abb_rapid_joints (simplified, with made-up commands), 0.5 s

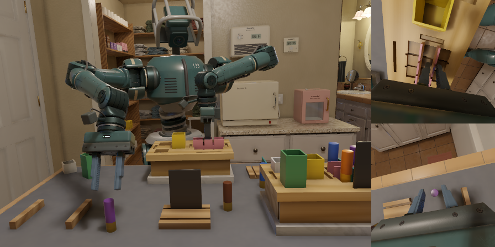R joints 98 42 -113 64 -100 56 52, 670 -388 123, 46 -19 -87, -40 -92 -1, 41. L joints 103 9 -106 93 -78 76 -32, 418 -23 126, 0 0 -100, -92 39 0, 16. Torso joints 438. Base. Camera 1280 -406 365, -93 32 -18, 34 94 -4
T_ROB_R: MoveAbsJ [97.9,42.2,-113.5,63.7,-100.0,55.6,52.2], v10, fine, tool0;
T_ROB_R: g_MoveTo 41.1;
T_ROB_L: MoveAbsJ [102.5,9.4,-106.0,93.5,-78.0,75.9,-32.4], v10, fine, tool0;
T_ROB_L: g_MoveTo 15.8;
Set_torso [438.0];
Set_base [0.0,0.0,0.0];

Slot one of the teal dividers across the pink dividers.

T_ROB_R: MoveAbsJ [97.8,42.1,-113.5,63.6,-100.0,55.6,52.2], v10, fine, tool0;
T_ROB_L: MoveAbsJ [107.5,11.9,-102.2,93.0,-73.0,81.2,-29.6], v150, fine, tool0;
T_ROB_L: g_MoveTo 21.8;
Set_base [0.0,-0.1,0.0];
